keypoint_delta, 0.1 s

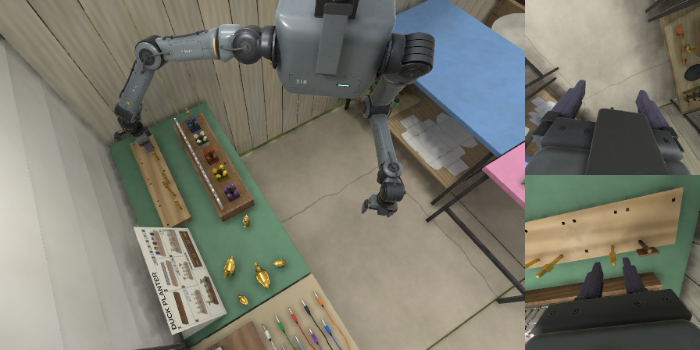R -622 1167 783, 0 100 0, -49 0 87, 36. L 414 1219 443, 0 100 0, -98 0 18, 94. Base. Camera 2117, -5 89 46, 100 6 0

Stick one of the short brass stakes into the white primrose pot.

R501516502
